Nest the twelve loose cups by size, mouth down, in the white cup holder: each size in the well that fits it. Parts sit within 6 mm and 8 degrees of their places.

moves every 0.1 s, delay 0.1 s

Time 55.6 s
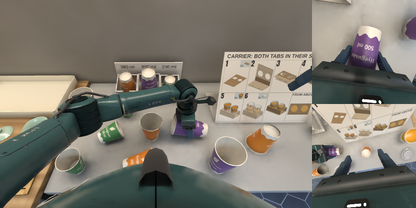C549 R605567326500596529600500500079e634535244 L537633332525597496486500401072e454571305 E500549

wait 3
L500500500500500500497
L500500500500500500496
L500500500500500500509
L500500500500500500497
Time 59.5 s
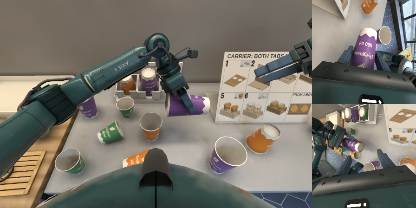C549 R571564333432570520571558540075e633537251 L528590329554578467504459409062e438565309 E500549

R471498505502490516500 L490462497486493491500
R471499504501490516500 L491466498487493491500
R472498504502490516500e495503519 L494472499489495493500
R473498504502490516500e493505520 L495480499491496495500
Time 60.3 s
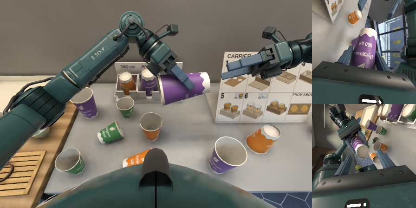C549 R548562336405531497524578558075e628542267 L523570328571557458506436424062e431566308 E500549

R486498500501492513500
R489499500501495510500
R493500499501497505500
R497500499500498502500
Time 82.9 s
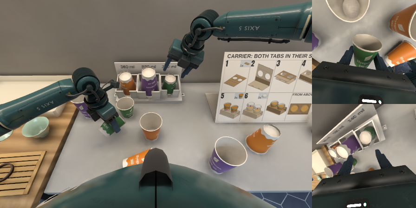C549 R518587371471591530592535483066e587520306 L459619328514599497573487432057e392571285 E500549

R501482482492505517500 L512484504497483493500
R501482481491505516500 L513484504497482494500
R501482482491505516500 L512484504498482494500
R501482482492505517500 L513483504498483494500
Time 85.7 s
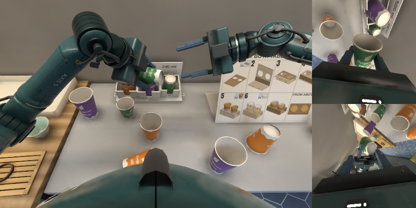C549 R517559344409539517520574436066e620537281 L496572344545578543522443579057e412572299 E500549

L508490504498483494500
L507491504497483494500
L505492503497485495500
L504494503498488496500
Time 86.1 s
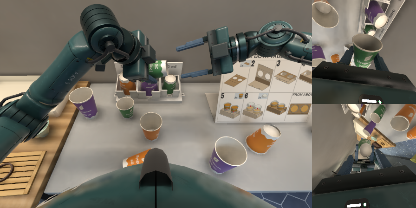C549 R517559344409539517520574436066e620537281 L499567346539576552494446584057e421572303 E500549

L503496502499492498500
L502498501500496499500
hold
hold
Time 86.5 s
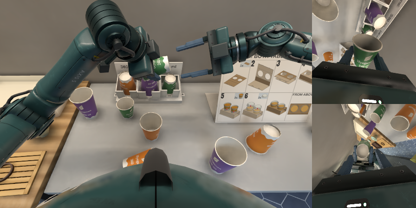C549 R517559344409539517520574436066e620537281 L500566346537576554486447584057e423571304 E500549

L500500500500500500500
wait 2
R492501503500500499497
R484503506499500498496e490492514 Le499500500
R480504505499500498500
R482505502500500499497
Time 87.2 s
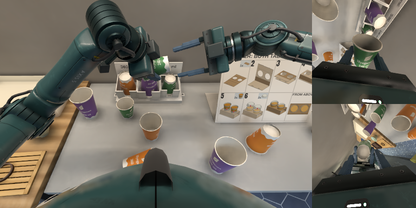C549 R514560345410540516521573435062e618535284 L500566346537575554486447583057e423571304 E500549

R484505500
R486504500500501500497
R491503500
R497501500500500500497
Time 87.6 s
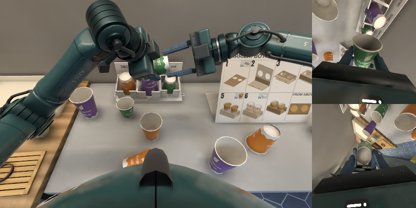C549 R507562346410541517521573435056e614534289 L500566346537576554486447583057e423571304 E500549

hold
R500500500500500500497
R500500500
R500500500500500500497
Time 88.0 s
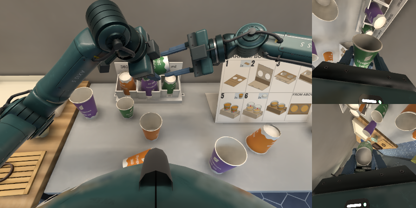C549 R506562346410541517521573435050e614534289 L500566346537575554486447583057e423571304 E500549

hold
L500500500500500500514
hold
L500500500500500500497
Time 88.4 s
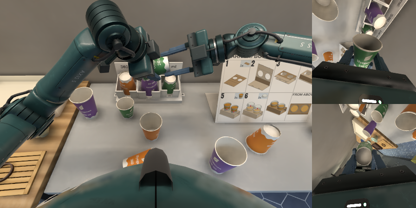C549 R506562346410541517521573435047e614534289 L500566346537575554486447583061e423571304 E500549

L500500500500500500497
L500500500500500500497
L500500500500500500497
L500500500500500500497
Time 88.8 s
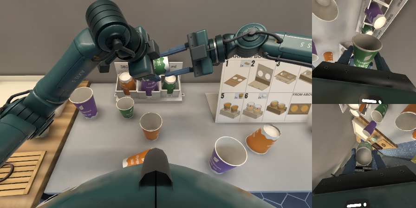C549 R506562346410541517521573435047e614534289 L500566346537575554486447583061e423571304 E500549

L500500500500500500490
L500500500500500500497
hold
R500500500500500500497
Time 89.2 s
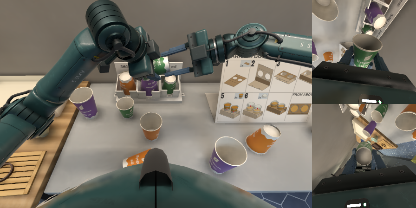C549 R506562346410541517521573435047e614534289 L500566346537576554486447584056e423571304 E500549

R500500500500500500509
L500500500500500500525
hold
R499500500
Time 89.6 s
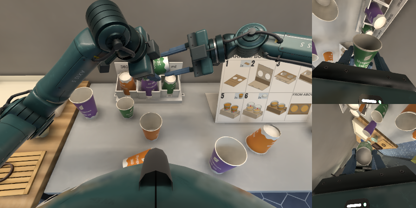C549 R506562346410541517521573435047e614534289 L500566346537576554486447584064e423571304 E500549

hold
hold
hold
R501500500501500499500 L499498499
R507498500502499499500 L495489492
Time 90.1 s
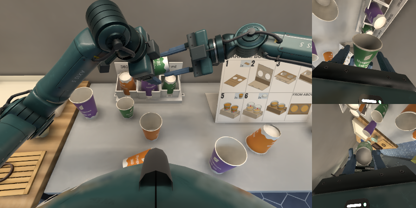C549 R506562346410541517521573435047e614534289 L500566346537576554486447584081e423571304 E500549

R513497500503497497500 L490481486500500500509
R515498500505494494500 L485481484500501501500
R513499502509491491500 L482489487499502503500
R512501504511489489500 L482505495498506507500
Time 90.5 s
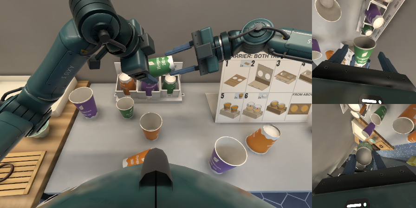C549 R510561346412544515527575440047e615533288 L496560342537576554487447584090e421569304 E500549

R512502507511488488500 L484519502498510510500
R511504510511488488500 L486526507498512512500
R508506512511488488500 L487527507497513513500
R506507513511489488500 L487527507497513513500
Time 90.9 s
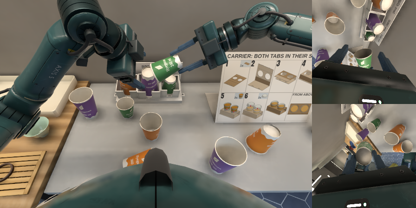C549 R516563349419559508552576461047e612530291 L489567342532583547508449585090e414568302 E500549

R505508515511489489500 L487527507498512513500
R504509515512489489500 L486526507498512513500
R503509515512489488500 L487526508498513513500
R501509515511489488500 L487526508498513513500
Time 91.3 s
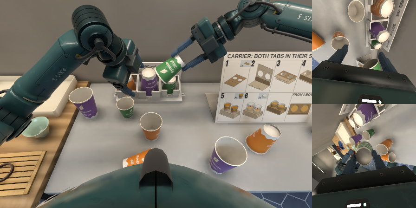C549 R518566355429571506569570484047e606528296 L483579345523590538533456583090e410568300 E500549

R500509515511489488500 L487526508498512513500
R500510515511488489500 L487526508498512513500
R500510515511488489500 L487526508498512513500
R500511515511489488500 L487526508498512513500
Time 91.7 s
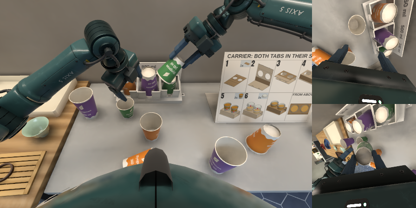C549 R518569361440580506580560504047e600527300 L478589348513594533553465577090e410568300 E500549

R499510515512489488500 L487525508498512513500
R498510515512489489500 L488524508498513513500
R499510515512489489500 L489523508498513513500
R499510515511489489500 L490521507498512513500
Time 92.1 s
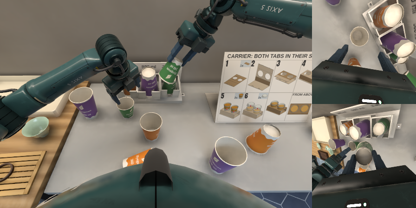C549 R518574368453588511586542527047e593525304 L473600351500596529572480566090e410567300 E500549

R499510514511489488500 L491518506498511513500
R499510513512489488500 L493514504498510510500
R499509512512489489500 L495510503499507507500
R499508510511489489500 L498506502500504504500
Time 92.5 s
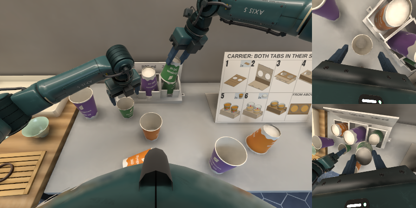C549 R518578374467592519586521547047e586524307 L469608354488596527585496553090e412566302 E500549

R500508509511488488500 L500503501500502502500
R500508508511488488500e491494502
R500507507511489489500e493493501
R500506506509492491500e495494500
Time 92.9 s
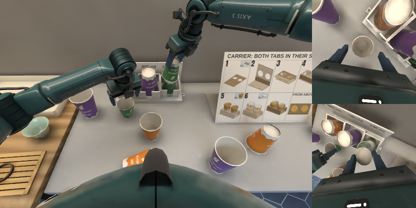C549 R518581378479593530578498563047e582522308 L469609354485595527587500550090e413566302 E500549

R501505504507494494500
R500503502504496497500
hold
R500500500500500499500
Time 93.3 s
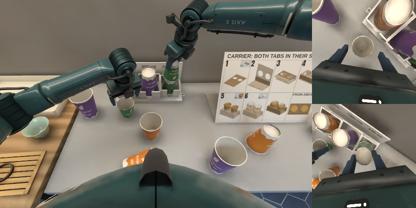C549 R518583380485591538570483569047e581521309 L469609354485595527587500550090e413566302 E500549

hold
hold
hold
R501512504501500501500 L497510501500500500497
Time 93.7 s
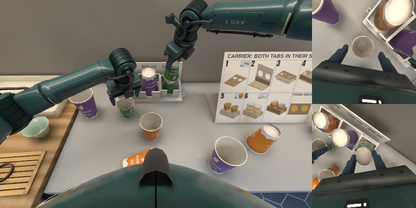C549 R518583379485591538570483569047e581521309 L469609354485595527587500550090e413566302 E500549

R502525507503500502500 L495519502500500500496
R502534509 L495522503
R500533509 L498518504500500500497
R499529509 L498515504
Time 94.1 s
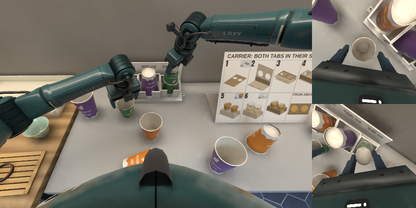C549 R518594382484590540570482569047e580528310 L467616355485595527587500550083e412569301 E500549

R500524509 L498513504500500500497
R500520507 L499508502
R501519505500500500509 L500503500500500500497
R501514503500500500509 L500500500
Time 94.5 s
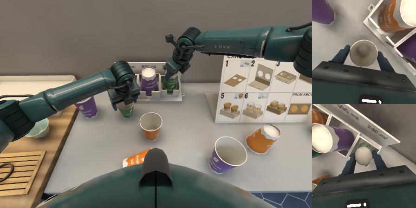C549 R518602386484590540570482569049e577532311 L466621357485595527587500550080e412570300 E500549

R501507502500500500518 L500500501500500500497
R500503501
hold
hold
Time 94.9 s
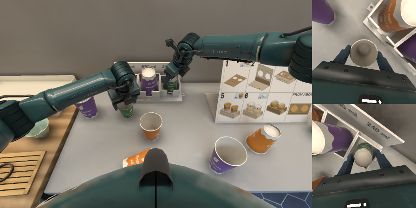C549 R518606386484590540570482569069e577534312 L466621356485595527587500550075e412570300 E500549

R500499500
L500500500500500500497
L500500500500500500496
L500500500500500500509
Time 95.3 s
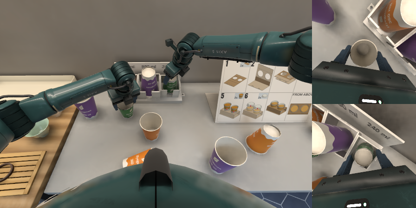C549 R518606386484590540570482569069e577534312 L466621356485595527587500550073e412570300 E500549

L500500500500500500497
hold
hold
hold
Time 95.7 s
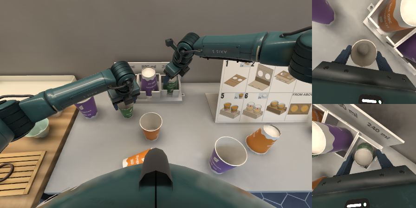C549 R518606386484590540570482569069e577534312 L466621356485595527587500550070e412570300 E500549

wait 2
R500486497 L500497500
R500474493499500500497 L500493500
R500473488498501504509 L500486500501501499500
R501482484495503508500 L501483499502502496500
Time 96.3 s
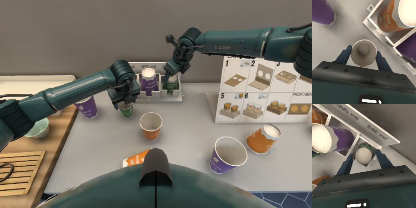C549 R518600385484590540570482569066e578531311 L466619356485595527587500550070e412569300 E500549

R501487482493504512497 L504482499504503491500
R500488480492504515500 L507482499507505487500
R500489479491504516500 L508481496508506485500
R500488479491504516500 L510479494508506484500
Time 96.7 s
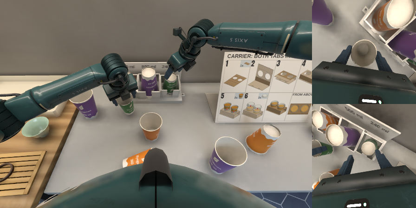C549 R518594377471590533575500566065e587530308 L468612356497594533588487545070e407568298 E500549

R500488479491504516500 L511479493508506484500
R501489478491504516500e525506486 L512479492507506483500
R501489478492504516500e523505486 L512479491506506483500
R501488479492504516500 L513478490506506483500
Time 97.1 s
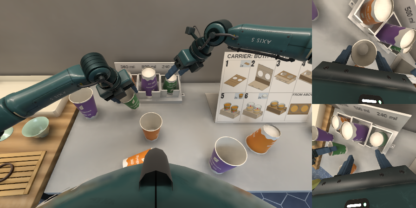C549 R519589368452584525576526560065e598533302 L472603353522588542586461535070e397569291 E500549

R501488479491504516500 L513479489506506483500
R501488479491504516500 L513478489506506483500
R500489479491504516500 L513479488505506483500
R500489479491504516500 L513479488505506482500
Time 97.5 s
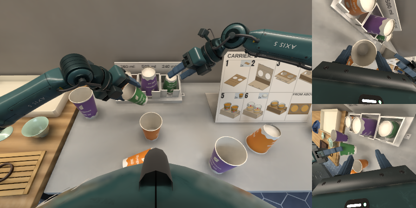C549 R519583358432571518569553549065e609537294 L479592348550573547574436522070e389570282 E500549

R501488479491504516500 L513479488505506482500e488500483
R501487479491504516500 L513479488504506482500
R501487479492504516500 L512479488504506482500
R501489479491504516500 L512479487503506482500
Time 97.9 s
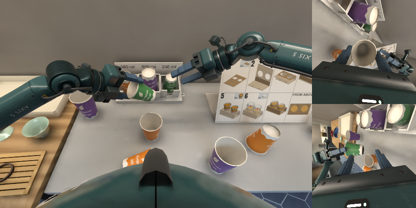C549 R519579350420558515559571538065e615541288 L484585343568557546558420512070e386571277 E500549

R501488479491504516500 L512478486503506482500
R501488479491504516500 L512479486503506482500
R501488480492504516500 L511481487502506482500
R500488481492504516500 L511482488502506482500
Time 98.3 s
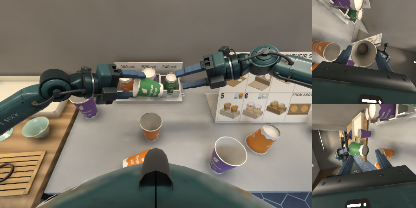C549 R519574341409539514542587525065e621546279 L488575337584534541536407504070e383573271 E500549

R500488483491504516500 L509483489502506482500
R500489484491504516500 L508485490501506483500
R499490486491504517500 L506488492500505486500
R499491488492504516500 L505491494500504489500
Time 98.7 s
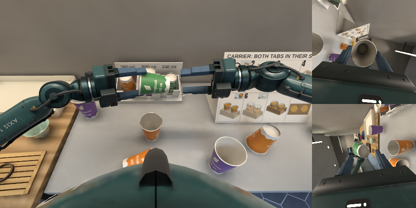C549 R519569334403519517521597511065e625551271 L492568333593511534511401501070e385579267 E500549

R498493491494503513500 L503494496501502493500
R497495494495503509500 L501497498501501497500
R497497497497501506500
hold
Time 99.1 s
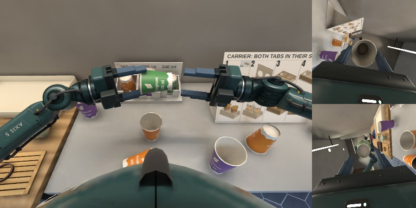C549 R518566330402502521502600501065e626557266 L494566331595500531500400500070e388584265 E500549

R500500500500500501500
hold
hold
hold
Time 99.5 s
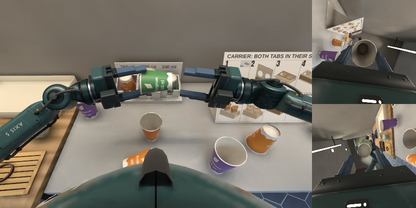C549 R518566329402500521500600500065e626558266 L494566331595500531500400500070e388584265 E500549

R492501503499501499497
R484501505499503498509
R480500504500502498497
R482500502
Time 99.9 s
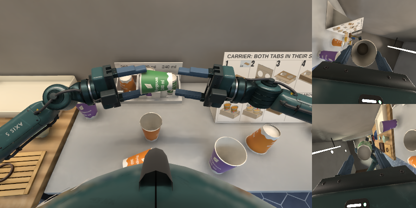C549 R513566331403502524502600500060e624559270 L494566331595500531500400500070e388584265 E500549

R483500501500500500500
R486501500500500500497
R492500500
R497500500500500500497
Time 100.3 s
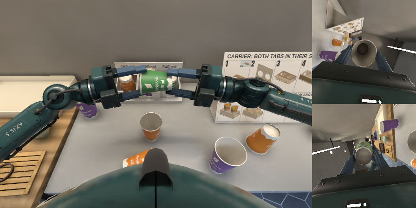C549 R507566331403502523502600500056e621560273 L494566331595500531500400500070e388584265 E500549

hold
R500500499500500500497
hold
R500500500500500500497
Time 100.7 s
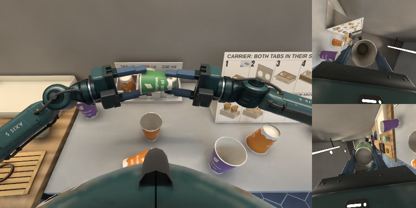C549 R507566331403502523502600500050e621560274 L494566331595500531500400500070e388584265 E500549

hold
hold
hold
L500500500500500500525
R499500500
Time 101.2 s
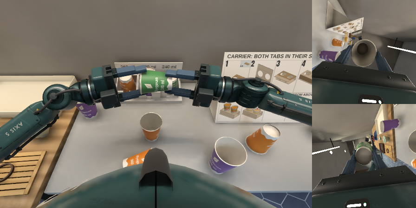C549 R507566331403502523502600500048e621560274 L494566331595500531500400500070e388584265 E500549

hold
R501500500
R508500500500500499500
R515501500502499496500 L498500499
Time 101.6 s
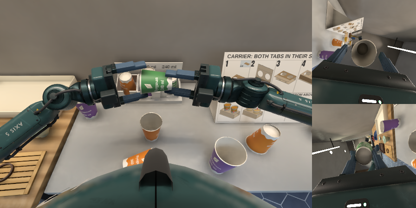C549 R507566331403502523502600500047e621560274 L494566331595500531500400500094e388584265 E500549

R517502501505497491500 L487500495
R517503503507496487500 L475500493500500500512
R516504507508495484500 L471503496499500504500
R515504512508495483500 L473507502498499509500
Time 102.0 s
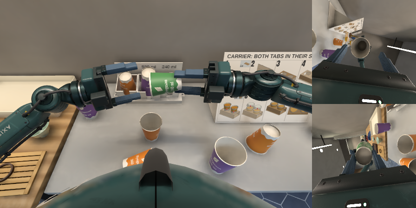C549 R514567332403514520516598508047e624553272 L487566329595501531501400500099e385583260 E500549

R513504517508495483500 L475511508498498514500
R509505519508495483500 L475513510498498518500
R506505521509495483500e491482518 L474514511498498519500
R504505522509495484500e489480520 L474514511497497519500
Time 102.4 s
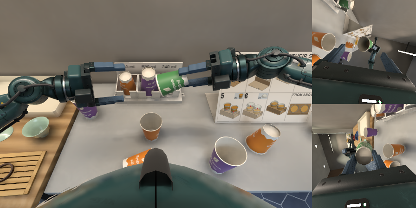C549 R520569340409539515541588523047e622542278 L474571333591526533526403504106e376570259 E500549

R502505522508495484500e487482520 L474514512497497519500e491477505
R500505522508495483500 L474514512498497519500
R499504522509495483500 L474514512498498519500
R499505522509495483500 L474515512497498519500
